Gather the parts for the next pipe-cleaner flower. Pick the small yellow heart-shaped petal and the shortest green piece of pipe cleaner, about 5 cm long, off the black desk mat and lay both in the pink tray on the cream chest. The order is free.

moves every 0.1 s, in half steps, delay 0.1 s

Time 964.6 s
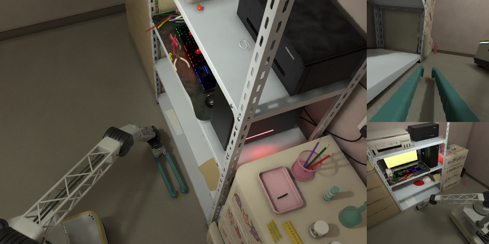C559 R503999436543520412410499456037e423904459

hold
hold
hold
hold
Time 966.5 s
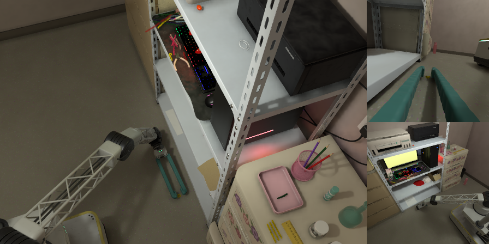C559 R504999435543519412410500456033e424910455

R500506500
R500506500
R500508500
R500500500
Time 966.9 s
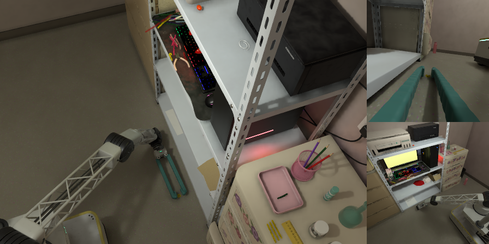C559 R504999435543519412410500456033e423912455

hold
hold
hold
hold
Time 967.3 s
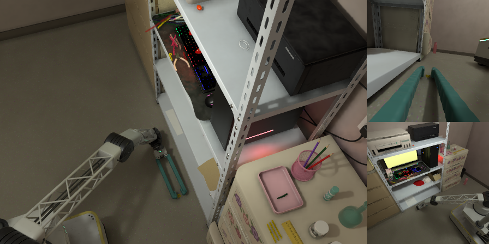C559 R504999435543519412410500456033e423912455

hold
hold
R500500500500500500490
R500500500500500500490
R500500500500500500490
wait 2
R500500500500500500492
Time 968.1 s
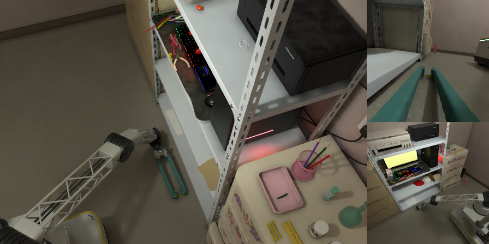C559 R504999435543519412410500456028e423912455

hold
hold
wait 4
R498502500
R498506498
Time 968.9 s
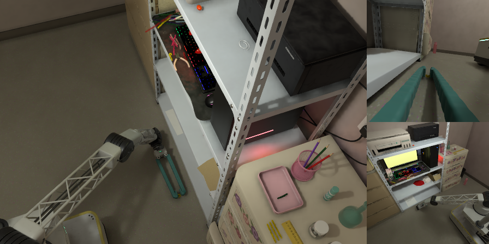C559 R504999435543519412410500456020e423912455

R498508498
R498510498
hold
hold
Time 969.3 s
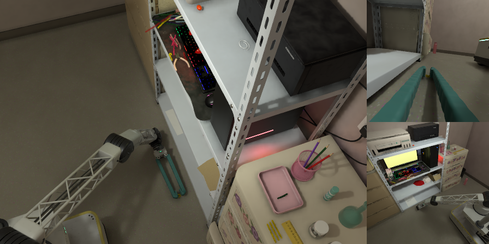C559 R504999435543519412410500456020e423913454

hold
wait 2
R498510498502500502496
hold
hold
